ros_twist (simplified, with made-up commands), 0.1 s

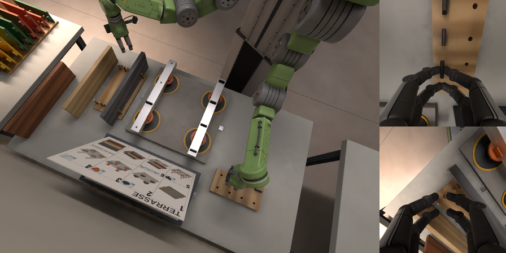R 447 -386 979, 0 -1 -100, 18 98 -1, 13, tips 19 -15 146, 18 15 146, -18 15 146, -18 -15 146. L 414 414 861, 0 0 -100, 87 50 0, 2, tips 18 7 146, 18 -11 146, -18 -6 145, -18 3 145. Base. Camera 634 304 1691, -25 -23 -94, -79 61 6

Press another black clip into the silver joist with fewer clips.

right_twist: {linear: {x: 0.000, y: 0.000, z: 0.000}, angular: {x: 0.00, y: 0.00, z: 0.00}}
right_gripper: {position: 0.014}
right_thumb: {thumb_x: 0.000, thumb_y: 0.000, thumb_z: 0.000}
right_index: {index_x: 0.000, index_y: 0.000, index_z: 0.000}
right_middle: {middle_x: 0.000, middle_y: 0.000, middle_z: 0.000}
right_ring: {ring_x: 0.000, ring_y: 0.000, ring_z: 0.000}
left_twist: {linear: {x: 0.004, y: -0.065, z: 0.210}, angular: {x: 0.00, y: 0.00, z: 0.00}}
left_gripper: {position: 0.000}
left_thumb: {thumb_x: 0.000, thumb_y: 0.000, thumb_z: 0.000}
left_index: {index_x: 0.000, index_y: 0.000, index_z: 0.000}
left_middle: {middle_x: 0.000, middle_y: 0.000, middle_z: 0.000}
left_ring: {ring_x: 0.000, ring_y: 0.000, ring_z: 0.000}
cmd_vel: {linear: {x: 0.000, y: 0.000}, angular: {z: 0.00}}
